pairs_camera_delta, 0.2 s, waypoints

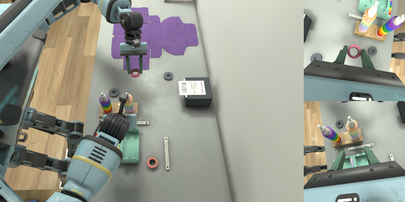R -106 61 831, 0 -8 100, 100 -2 0, 58. L -74 -133 969, 3 91 41, -100 3 0, 41. Base. Camera 882, -1 -52 -85

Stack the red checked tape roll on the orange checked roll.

R: position x=+42 y=+31 z=-10 rotation rx=-0.1 ry=+0.3 rz=-0.1 | L: position x=-40 y=+16 z=-31 rotation rx=-0.1 ry=+0.0 rz=+0.1 grip=-5 | base forward=+0 left=+0 turn_left=+0.0
